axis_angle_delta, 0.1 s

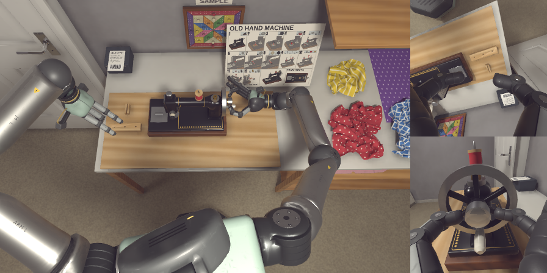R 606 -225 183, 18 98 1, 98 -18 -1, 41, tips 0 -30 129, 23 98 133, 0 28 131, -23 96 135. L 545 267 367, -1 0 -100, 56 83 0, 38, tips 0 29 129, 23 -102 129, 0 -27 131, -23 -103 129. Base. Camera 108 -45 1199, 34 -5 -94, -18 -98 -1

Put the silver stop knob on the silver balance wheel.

right position: -0.2 -1.5 0.0; gripper: 4.0; thumb: 0.0 0.0 0.0; index: 0.0 0.4 -0.4; middle: 0.0 0.0 0.0; ring: 0.0 0.4 -0.3
left thumb: 0.0 0.0 0.0; index: 0.0 0.0 0.0; middle: 0.0 0.0 0.0; ring: 0.0 0.0 0.0
base: 0.0 0.0 0.0
